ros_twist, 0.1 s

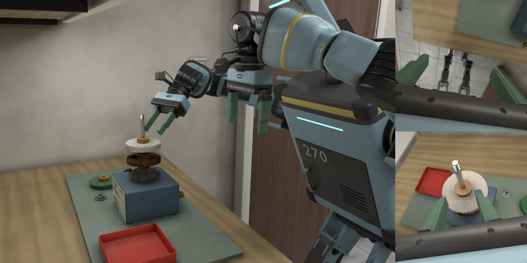R 554 -250 258, 69 33 -64, 43 -90 1, 49. L 432 49 325, 0 0 -100, 0 -100 0, 110. Base. Camera 876 700 507, -43 -87 -25, -90 44 1

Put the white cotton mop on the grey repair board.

right_twist: {linear: {x: 0.081, y: 0.029, z: -0.051}, angular: {x: 0.00, y: 0.00, z: -0.20}}
right_gripper: {position: 0.049}
left_twist: {linear: {x: 0.000, y: 0.000, z: 0.000}, angular: {x: 0.00, y: 0.00, z: 0.00}}
left_gripper: {position: 0.110}
cmd_vel: {linear: {x: 0.000, y: 0.000}, angular: {z: 0.00}}
